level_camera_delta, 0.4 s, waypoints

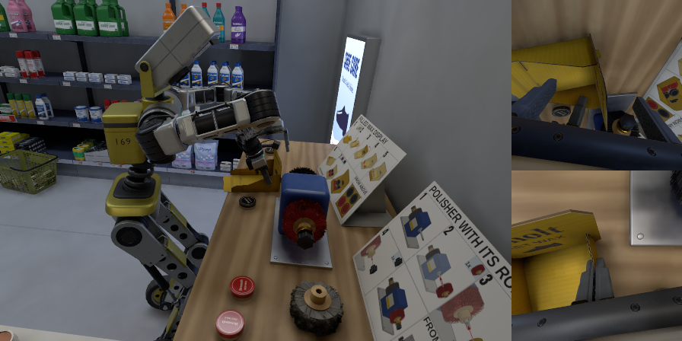R 70 549 1028, 42 90 5, 10 0 -99, 1. L 90 479 1152, 18 87 -46, 94 -29 -18, 110. Base. Camera 600, 2 44 90, 100 -4 0

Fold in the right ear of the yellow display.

R500503499500500501499 L513502479494478523500
